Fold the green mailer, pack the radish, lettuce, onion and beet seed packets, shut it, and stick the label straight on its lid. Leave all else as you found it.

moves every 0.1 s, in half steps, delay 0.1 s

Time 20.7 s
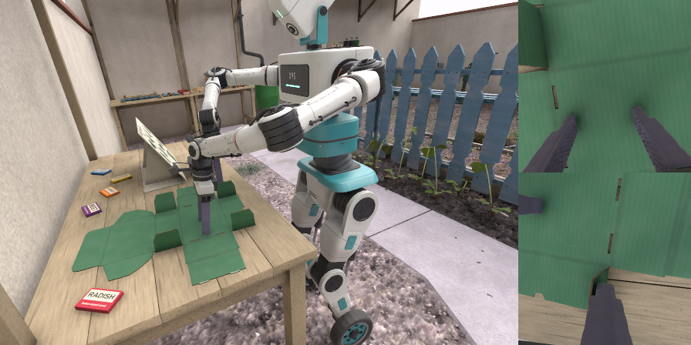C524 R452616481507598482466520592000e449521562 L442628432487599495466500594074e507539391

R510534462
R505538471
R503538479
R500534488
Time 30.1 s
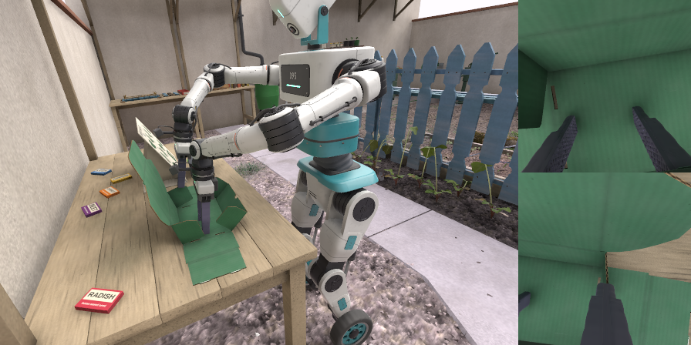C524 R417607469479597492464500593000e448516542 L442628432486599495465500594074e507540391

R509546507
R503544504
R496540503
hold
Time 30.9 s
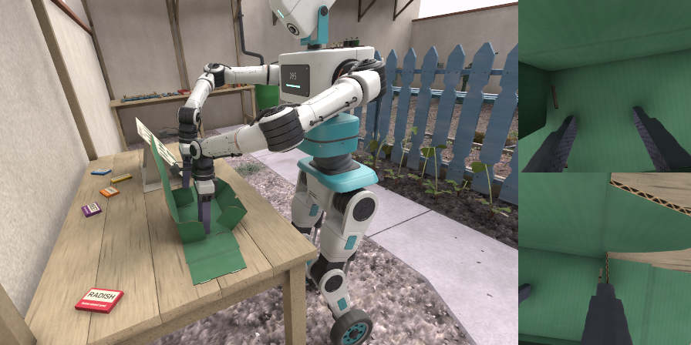C524 R420609470480598492464500593000e448516544 L443627432487599494463500593076e507539391

L498398500503476504500
L504420501505472505500
L510444496505466505500
L517466493507464505500
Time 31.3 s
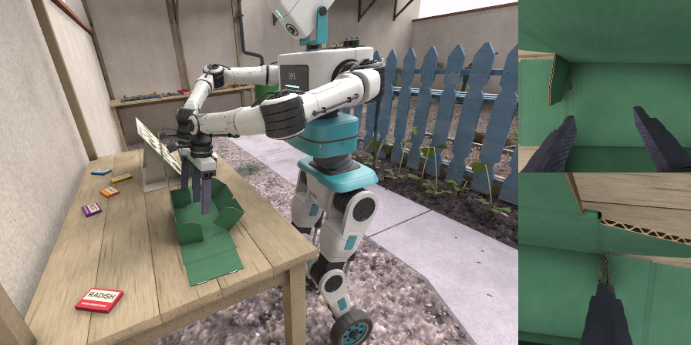C524 R419610470480598491464501593000e448516544 L444606432484598494443495582076e509529385

L519480493507464505500
L521490493507464505500
L525494492509460507500
L533494491511452506500
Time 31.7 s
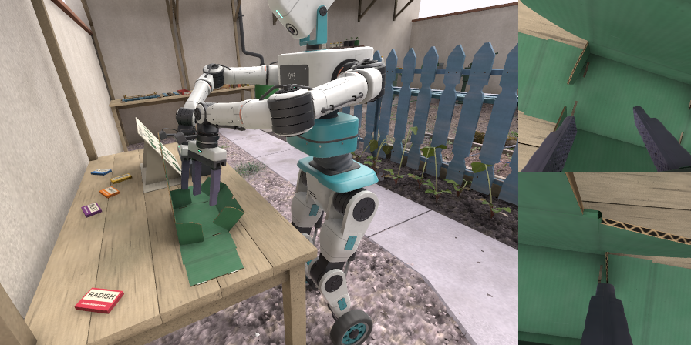C524 R419610470480598491464501593000e448516544 L448601431481598494425489565076e513528381

L537492490511444508500
L539492488511442508500
L538494486511440508500
L538494486511440508500e532500475
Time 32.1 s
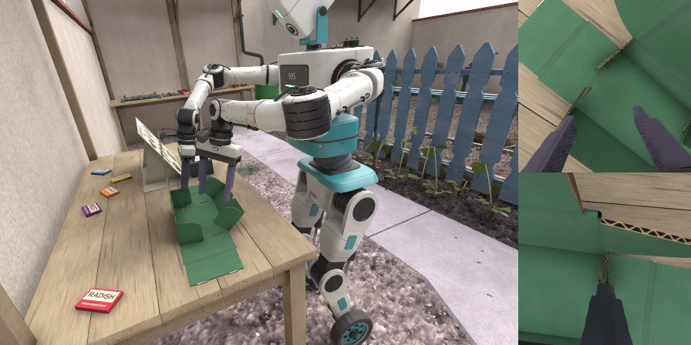C524 R419610470480598491463501593000e448516544 L456598429476597494407479529076e520529375

L539494488512440510500e529502479
L538502486514440510500e529506481
L536514484513444508500e530514483
L522538484507464505500
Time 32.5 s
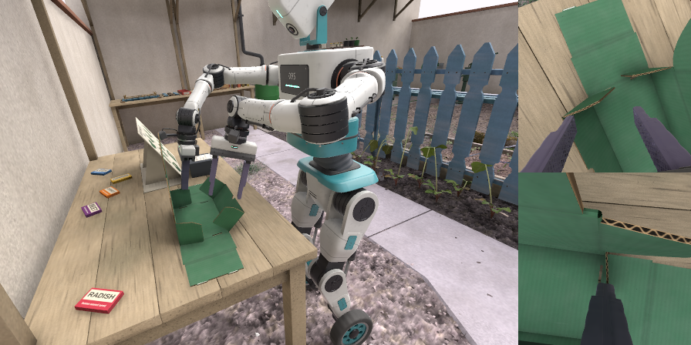C524 R419610470480597491463501593000e448516544 L466597426471595491406470483076e527530370

L504556485502484502500
L484546486
L470524487502498498500
L459508486503500491500
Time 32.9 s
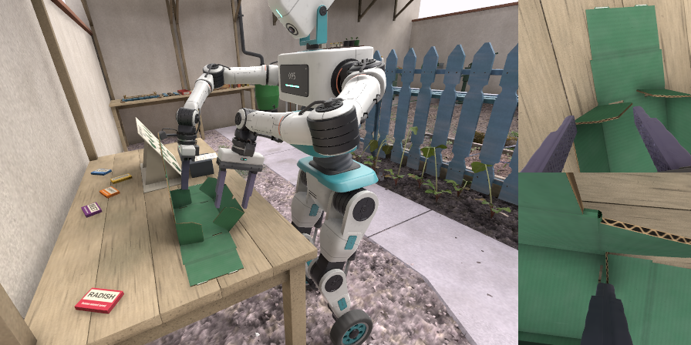C524 R419610470480598491463501593000e448516544 L467606422471595489412469465076e529535369

L455502483506500485500
L450504480505500483500
L452512479505500483500
L457522483507500483500
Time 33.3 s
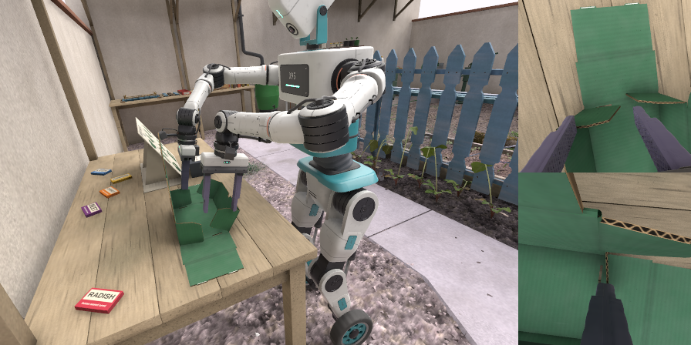C524 R419610470479597491463501593000e448516543 L459605419480598493409479464076e525534372

L461528484507500481500
L465534485507500481500
L472536488507500483500
L485536492502500489500
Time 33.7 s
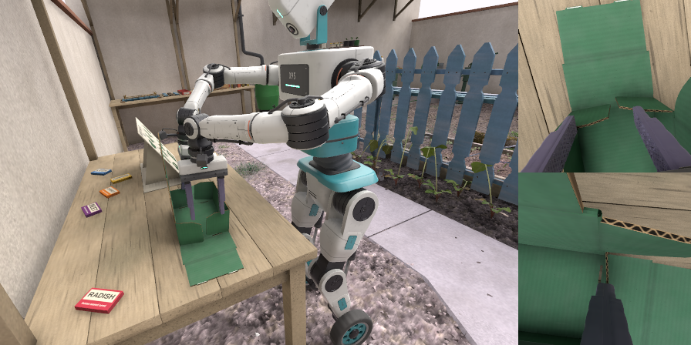C524 R419610470479597491463501593000e448516543 L451607416495600499407495463076e517534378

L495534497
hold
hold
R499506504
